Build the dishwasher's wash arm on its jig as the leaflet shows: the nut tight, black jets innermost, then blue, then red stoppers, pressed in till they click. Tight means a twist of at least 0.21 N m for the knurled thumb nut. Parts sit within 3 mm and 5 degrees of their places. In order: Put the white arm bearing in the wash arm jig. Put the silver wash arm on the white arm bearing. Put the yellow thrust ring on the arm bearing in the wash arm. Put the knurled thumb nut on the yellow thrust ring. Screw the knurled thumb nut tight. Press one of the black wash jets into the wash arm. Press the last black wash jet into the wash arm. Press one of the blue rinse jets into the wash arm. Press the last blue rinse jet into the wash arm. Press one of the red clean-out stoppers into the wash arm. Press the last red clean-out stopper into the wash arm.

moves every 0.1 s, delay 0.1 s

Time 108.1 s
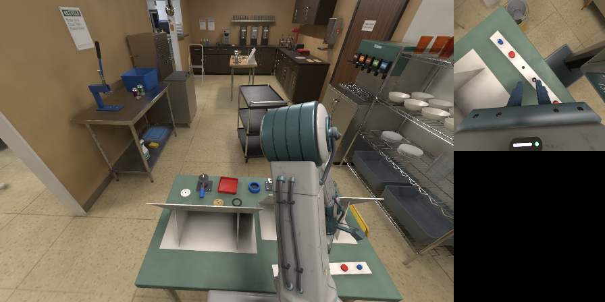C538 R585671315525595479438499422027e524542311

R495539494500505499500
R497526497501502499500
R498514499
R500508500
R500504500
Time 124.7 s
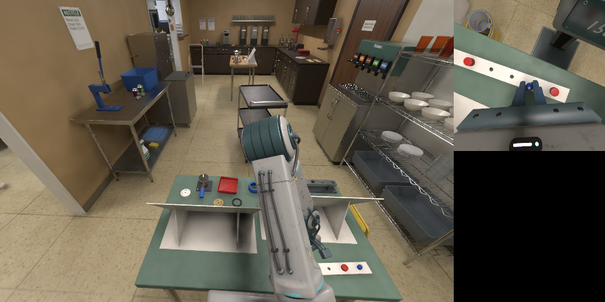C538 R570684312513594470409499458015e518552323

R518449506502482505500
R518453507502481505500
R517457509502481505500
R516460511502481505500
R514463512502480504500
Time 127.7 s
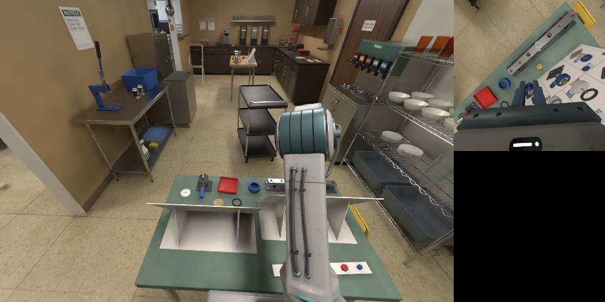C538 R582638402508597521579507439015e534548320

R496535526505481496500
R496538525505481495500
R497544523504482495500
R496549521504483495500
R497551517504487496500
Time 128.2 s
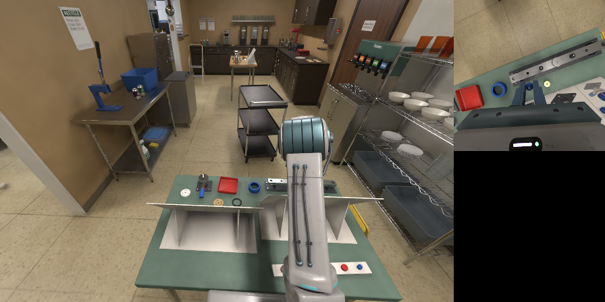C538 R580656415507595530595503468015e539558330

R497547511503491497500
R498536506501495498500
R498524503
R500513501
R500508500
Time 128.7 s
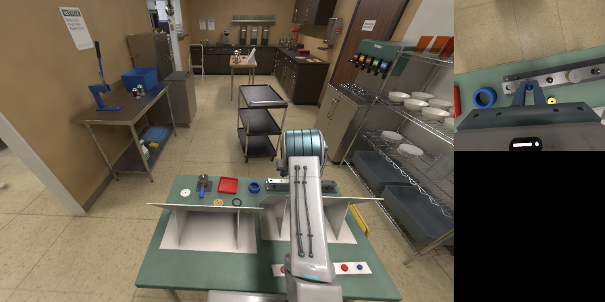C538 R579677421506594533599499483015e544569338

R500504500
R500502500
R500501499
hold
R500500500
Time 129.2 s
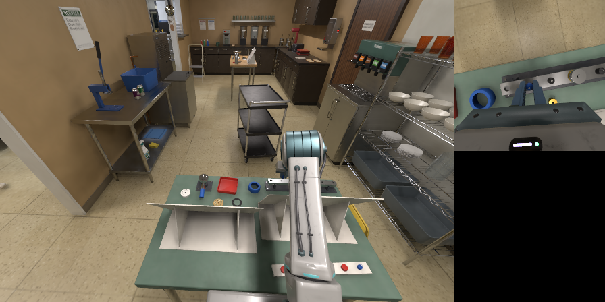C538 R579680421506594533598499483015e545570339

hold
hold
R499506500
R498512500
R498515500
R500513500
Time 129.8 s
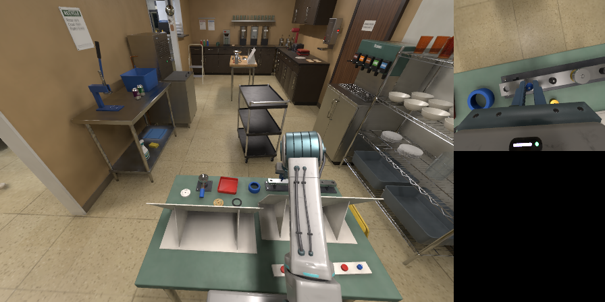C538 R579683421506594533598499483015e545571339

R501511500
R500509499
R499506499
R500504499
hold
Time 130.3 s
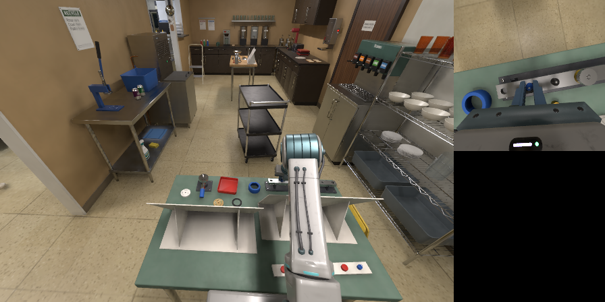C538 R579686421507594534598499483015e546574341

hold
R500503499
R500502499
R500500499
hold
R500499499
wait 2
R500500499
R500500499500500500515
R500500499500500500512
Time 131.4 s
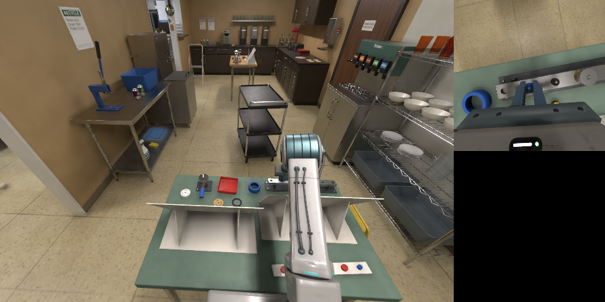C538 R579686421506594534599499483015e546574341

R500500500
hold
R500499500
R500492500
R501483498
R505470489500503501500e493479487
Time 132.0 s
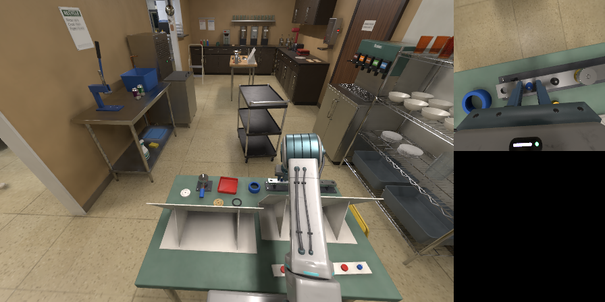C538 R579685421506594534598499483027e546573340

R510460479499507501500e490470481
R515457469498511501500
R519460463498513500500
R521464459498514501500
R521464458498515501500
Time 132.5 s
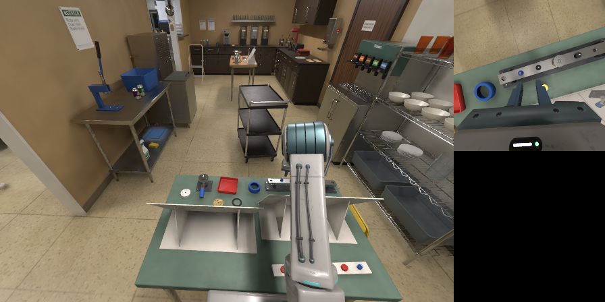C538 R584667409510594531595500470027e542559331

R521463459498516500500
R521463459498517500500
R521463459498517500500
R521462459498517500500
R521463459498517499500
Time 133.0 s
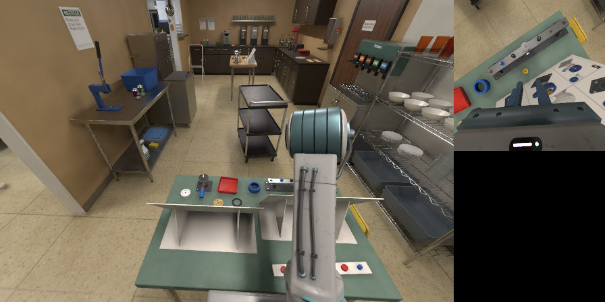C538 R594649388517595526583501445027e537545316

R520464458499518499500
R521466456499518499500
R523469454500518499500
R524475452500518498500e494486472
R524481450500519498500e495488473
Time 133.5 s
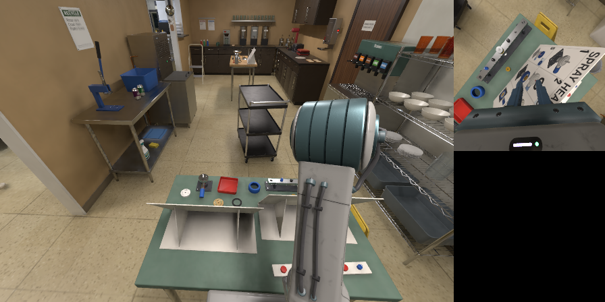C538 R603631367524595519563499422027e534535300

R523490448500518498500e498490474
R523500447501517498500e501492477
R523513449501515498500
R521524453501514498500
R520535458500511498500
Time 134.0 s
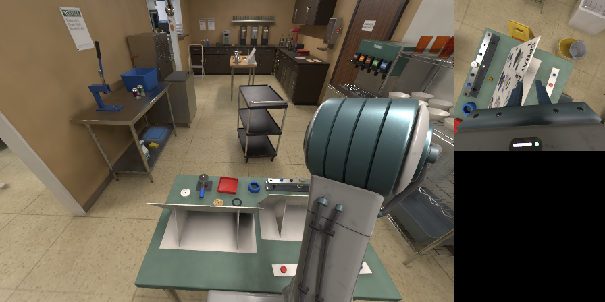C538 R614628341532594513537500407027e533530288

R517542464500509498500
R515547470500507498500
R513550475501505499500
R512551478501504499500
R511551481
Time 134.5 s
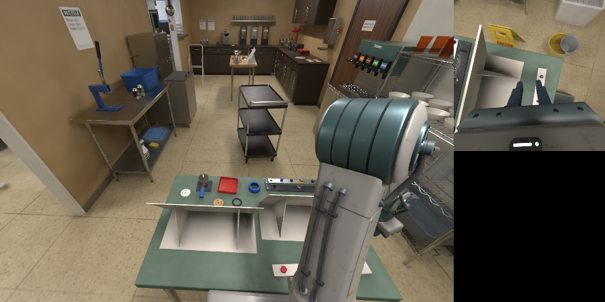C538 R622649323536593508523500403027e542533296

R509550484500502500500
R508549486
R508548488500501500500
R507546491
R504537494501500500500
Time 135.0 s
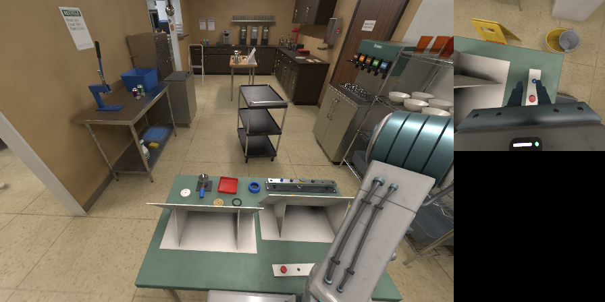C538 R627675315537593507520499402027e568541300

R503525496
R501514498
R500508500
R500505500
hold
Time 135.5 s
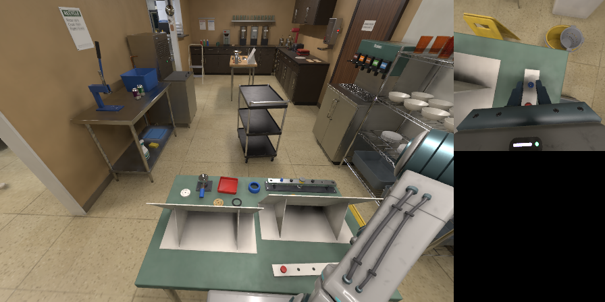C538 R628687313537593507520500402027e582549299

R500501500
hold
hold
hold
hold
R501505499
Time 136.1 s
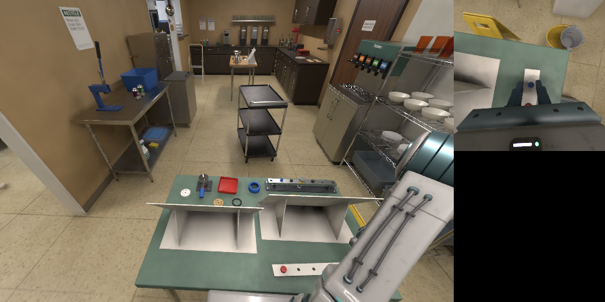C538 R628688313537593508520500402027e583549299

R501511498
R501515498
R500516499
R499513500e513510500
R499509500
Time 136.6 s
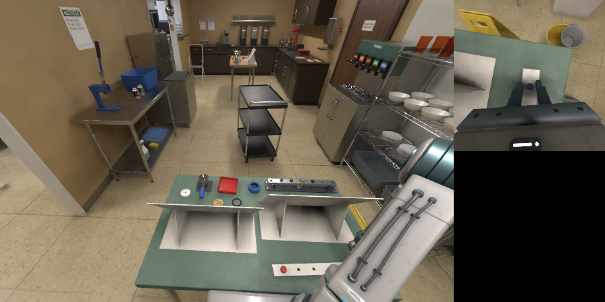C538 R628694312537593507520500402027e588553300

R500504500
hold
hold
R500500500500500500473
hold
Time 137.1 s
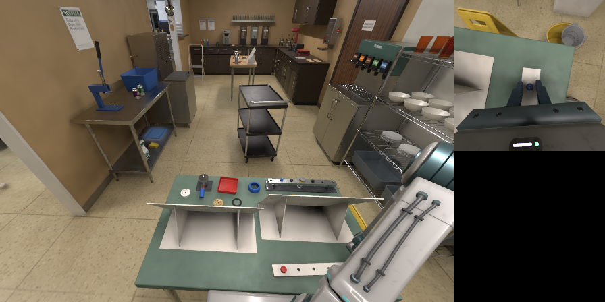C538 R628696313537593508520500402025e590555300

hold
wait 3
R500491500
R501481500
R504465503
R508453505
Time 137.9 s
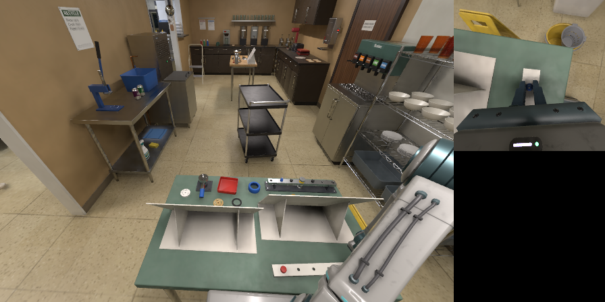C538 R628692313537593508520500402015e587553299

R512446509500499500500
R515445511499498500500
R520447515499496500500
R524449518499496501500
R529453521499494501500
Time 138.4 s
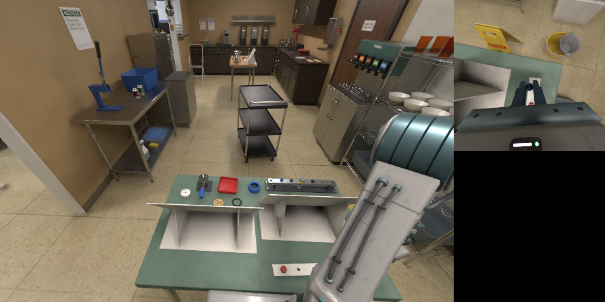C538 R635667317536593509523500403015e565540299

R533458526499492501500
R535466532499490501500
R535473538500488501500
R532481545500486501500
R527488551500484501500
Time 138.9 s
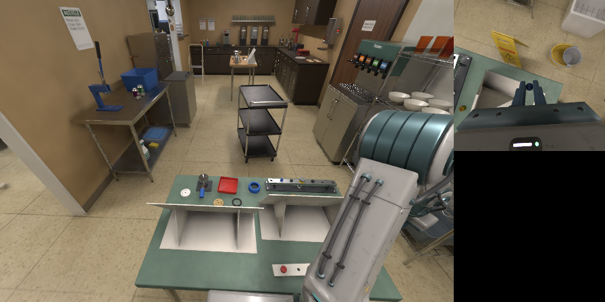C538 R651647331533594512537499407015e564541301

R516497557500482501500
R506503559500481501500
R497508559501482501500
R490512559501482500500
R485515557501483500500
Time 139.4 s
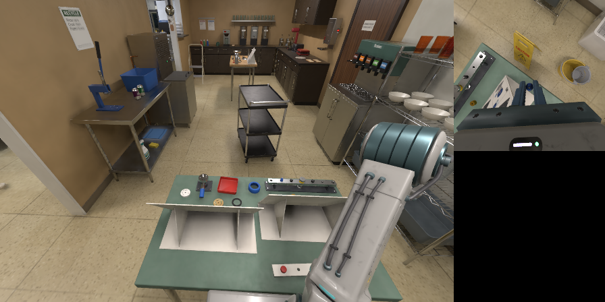C538 R659645358525595520563500422015e574551310

R482517556502484500500
R480519554502484500500
R478521553502484499500
R476522552502485499500
R476523551502486499500
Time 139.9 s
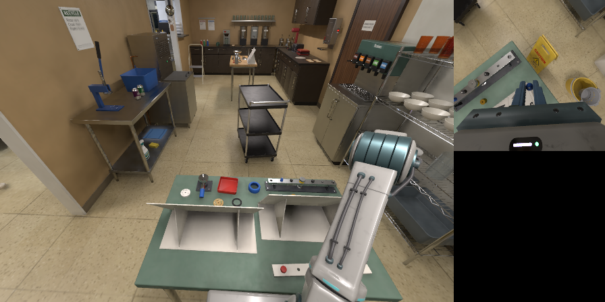C538 R651654386519594528582501443015e577562320

R477525549502487499500
R478528546502488499500
R479532541502489499500
R482534534502491499500
R489530522502495499500
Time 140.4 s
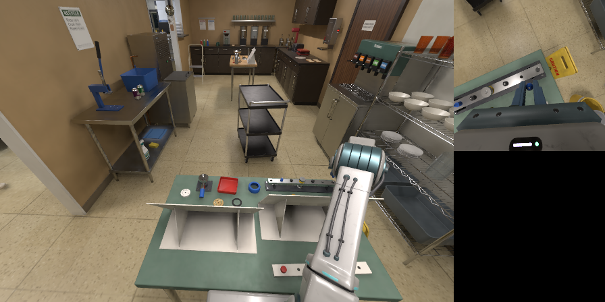C538 R640668411513593534593500463015e579577331

R494522511501498499500
R498513503
R499508501
R500505500
R500503500
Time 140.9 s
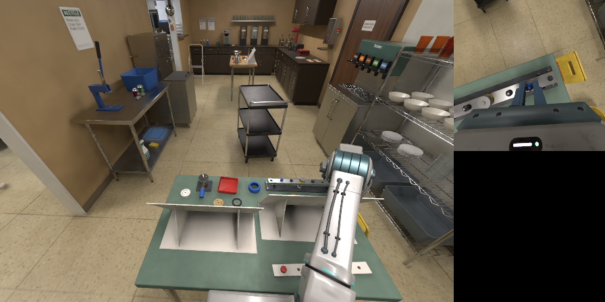C538 R637678417513593536595499468015e579585335

hold
hold
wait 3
R499504499
R498509498
R498512498
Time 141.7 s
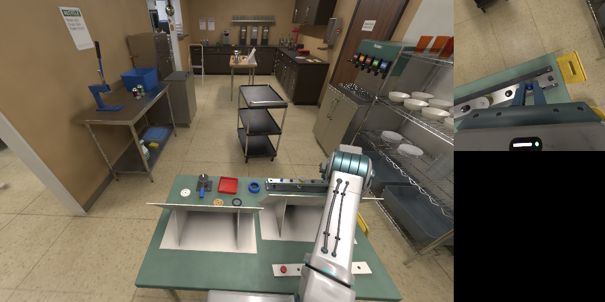C538 R636679417513593536595499468015e579586335

R499512499
R500511500
R500510500
R500509500
R500507500
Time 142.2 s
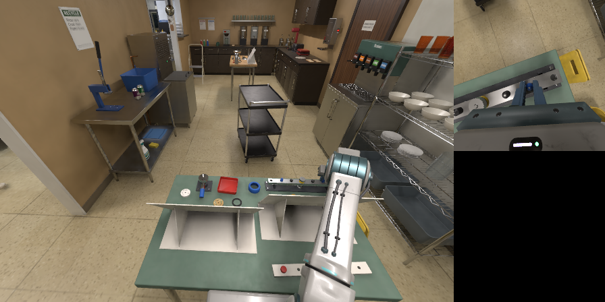C538 R636685417512593535595500468015e580588336

hold
hold
R500503500
R500502500
R500500500
R500499500
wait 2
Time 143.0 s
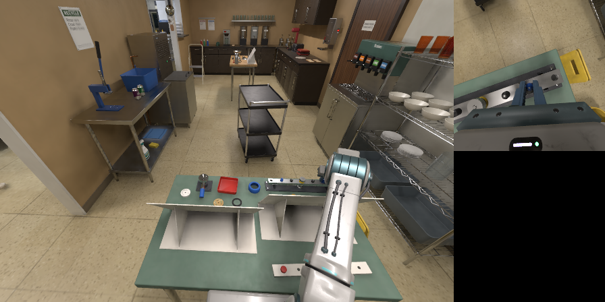C538 R636686417512593535595500468015e580589336

hold
R500498500
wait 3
R500498500500500500515
R500498499500500500512
hold
hold
R500500500
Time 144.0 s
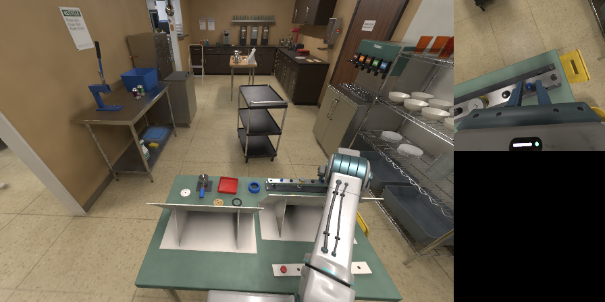C538 R636685417513593535595499468027e580588336

R500493500
R501483497e495489498
R505469488500504501500
R509461477499508501500
R515458466498513501500
